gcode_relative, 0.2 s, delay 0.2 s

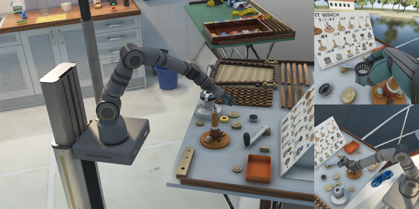R 564 215 175, 55 37 -74, 56 -83 0, 35, tips 13 15 105, 18 62 105, 3 63 105. Base. Camera 727 -1302 1003, -28 83 -48, 96 28 -8

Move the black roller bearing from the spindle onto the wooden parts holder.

G91 G1 X7.4 Y12.2 Z-38.2 A0.0 B0.0 C0.0 S20.0
